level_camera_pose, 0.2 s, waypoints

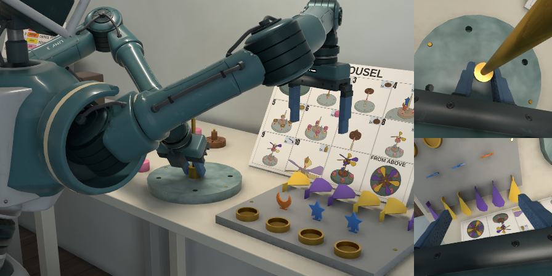R 219 318 1150, 0 100 0, -67 0 74, 110. L -36 474 1305, 26 78 57, 91 0 -41, 27. Base. Camera 496, 0 29 96, 100 1 0
R555579538500600500433500574110 L491618576526578557591500459027 B500500500

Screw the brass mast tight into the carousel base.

R555580538 L491618576533578553585500447000
